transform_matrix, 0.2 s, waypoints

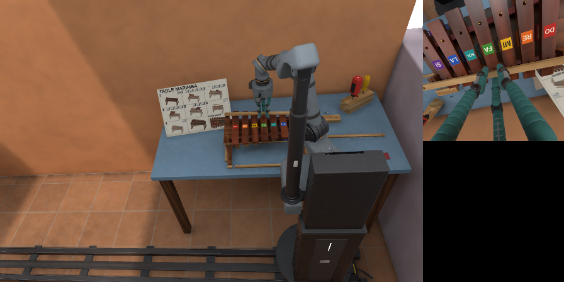R 442 257 238, 0 0 -100, -44 90 0, 24. Base. Camera -740 295 1329, 67 15 -73, 6 -99 -15
matrix: -0.899 -0.437 0.002 0.442 -0.437 0.899 -0.004 0.257 0.000 -0.005 -1.000 0.238; gripper: 0.024
base: 0.000 0.000 0.000

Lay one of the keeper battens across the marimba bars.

matrix: -0.899 -0.439 -0.004 0.442 -0.439 0.899 0.003 0.257 0.002 0.004 -1.000 0.228; gripper: 0.000
base: 0.000 0.001 0.000
